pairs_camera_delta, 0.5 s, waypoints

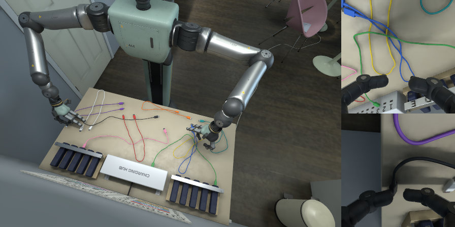R -662 65 1005, 2 80 60, 100 3 -7, 12, tips 0 -16 128, 23 102 129, 0 14 131, -23 103 129. L 171 159 861, -24 58 78, 58 73 -36, 25, tips 0 23 129, 23 -103 129, 0 -20 131, -23 -103 129. Base. Camera 966, 5 -46 -89

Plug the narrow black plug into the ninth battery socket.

R: position x=-5 y=+1 z=+4 grip=+1 thumb thumb_x=+0 thumb_y=+0 thumb_z=+0 index index_x=+0 index_y=+0 index_z=-1 middle middle_x=+0 middle_y=+0 middle_z=+0 ring ring_x=+0 ring_y=+0 ring_z=+0 | L: position x=-1 y=+0 z=+0 rotation rx=-0.1 ry=-0.2 rz=-0.1 grip=+1 thumb thumb_x=+0 thumb_y=+0 thumb_z=+0 index index_x=+0 index_y=+0 index_z=+0 middle middle_x=+0 middle_y=+0 middle_z=+0 ring ring_x=+0 ring_y=+0 ring_z=+0 | base forward=+0 left=+0 turn_left=+0.0
